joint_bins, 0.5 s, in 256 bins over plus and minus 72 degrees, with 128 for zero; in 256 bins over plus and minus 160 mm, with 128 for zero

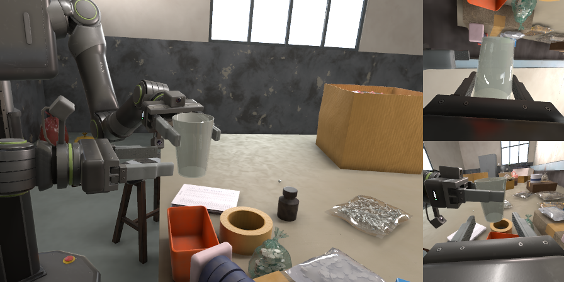R joints 41 -6 57 80 -58 100, 678 87 186, 34 94 -7, 94 -34 0, 76. L joints 25 0 97 14 -41 -11, 708 145 227, 95 -25 -17, 26 97 1, 68. Torso joints 721. Camera 1058 -198 365, -65 71 -29, 73 68 5

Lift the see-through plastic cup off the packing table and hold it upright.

128 128 128 128 128 128 176 128 129 127 129 128 128 155 128
